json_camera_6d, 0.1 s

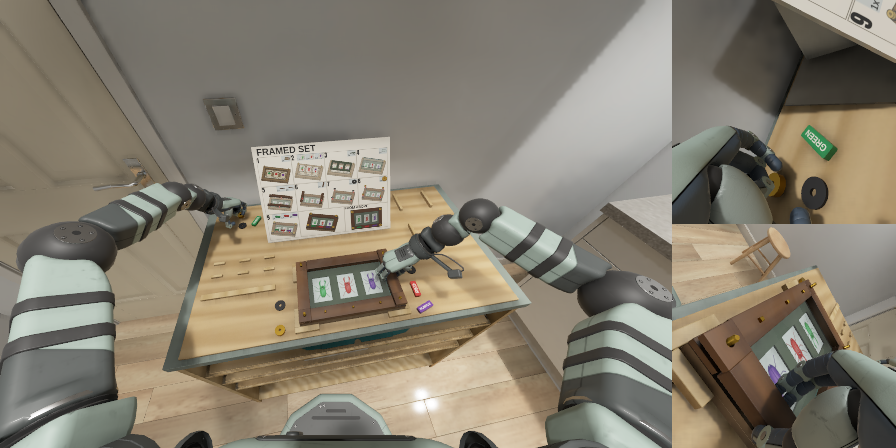R 153 141 619, -2 58 81, -98 15 -14, 24, tips 13 22 104, 19 59 105, 5 58 105, -9 36 47. L -335 -13 773, 0 68 73, -35 68 -64, 24, tips 13 -14 90, 13 -65 91, 5 -37 62, -9 -34 56. Base. Head 0 47. Camera 1450, 0 -68 -73
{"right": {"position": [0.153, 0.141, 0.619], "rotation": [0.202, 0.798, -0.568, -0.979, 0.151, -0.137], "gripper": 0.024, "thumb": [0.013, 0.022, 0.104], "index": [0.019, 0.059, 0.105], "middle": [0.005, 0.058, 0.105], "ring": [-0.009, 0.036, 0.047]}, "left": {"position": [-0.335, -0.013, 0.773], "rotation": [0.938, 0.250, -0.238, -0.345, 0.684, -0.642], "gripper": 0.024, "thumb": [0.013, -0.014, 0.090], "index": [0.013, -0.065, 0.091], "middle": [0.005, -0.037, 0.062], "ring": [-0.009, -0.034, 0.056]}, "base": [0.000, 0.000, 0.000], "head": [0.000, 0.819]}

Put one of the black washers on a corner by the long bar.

{"right": {"position": [0.153, 0.140, 0.619], "rotation": [0.199, 0.800, -0.566, -0.980, 0.149, -0.133], "gripper": 0.009, "thumb": [0.015, 0.046, 0.096], "index": [0.018, 0.051, 0.103], "middle": [0.004, 0.042, 0.098], "ring": [-0.009, 0.036, 0.047]}, "left": {"position": [-0.334, -0.013, 0.774], "rotation": [0.938, 0.250, -0.238, -0.346, 0.684, -0.643], "gripper": 0.024, "thumb": [0.013, -0.014, 0.090], "index": [0.013, -0.065, 0.091], "middle": [0.005, -0.037, 0.062], "ring": [-0.009, -0.034, 0.056]}, "base": [0.000, 0.000, 0.000], "head": [0.000, 0.819]}
